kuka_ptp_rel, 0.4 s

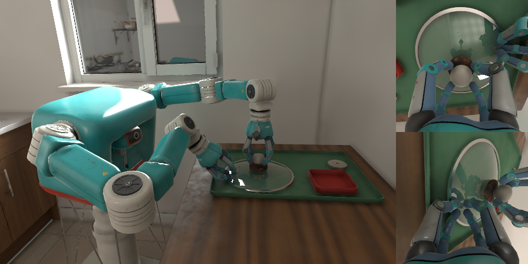R joints 80 41 -59 122 -133 84 -62, 492 -35 26, 59 32 -74, 77 -49 41, 12, tips 0 -13 123, 13 0 123, 0 13 123, -13 0 123. L joints 108 17 -70 46 -86 99 -84, 575 14 63, -1 1 -100, -71 -70 0, 47, tips 0 30 123, 30 0 123, 0 -30 123, -30 0 123. Torso joints 247. Base. Camera 640 -792 433, -29 90 -33, 95 30 -4

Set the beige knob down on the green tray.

R: GRIP(13.1)
R: SET_ring({ring_x -0.5, ring_y 0.0, ring_z 1.3})
L: PTP_REL {A1 -0.17, A2 0.13, A3 0.41, A4 0.43, A5 -0.48, A6 -0.07, A7 -50.27}
L: GRIP(47.4)
